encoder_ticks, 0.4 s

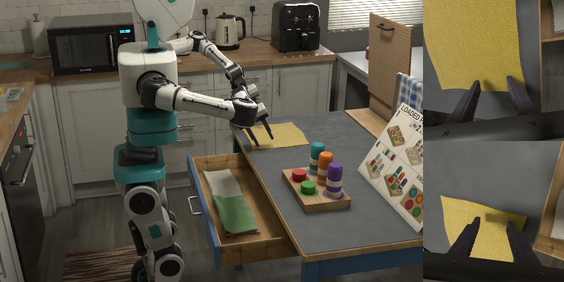R joints 79 25 -96 107 -129 68 4, 499 -4 898, 44 22 -87, -90 10 -43, 56. L joints 92 45 -108 112 64 -68 -14, 503 189 899, 36 1 -93, -93 -2 -36, 56. Torso joints 398. Base. Camera 3 -1851 1776, 13 90 -42, 99 -16 -3
2950,2330,951,3271,576,2824,2091,56,3095,2555,819,3323,2774,1273,1891,56,398,0,0,2048

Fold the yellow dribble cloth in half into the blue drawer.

2992,2244,992,3014,848,2863,1831,56,3097,2473,858,3100,2981,1233,1689,55,398,0,0,2048
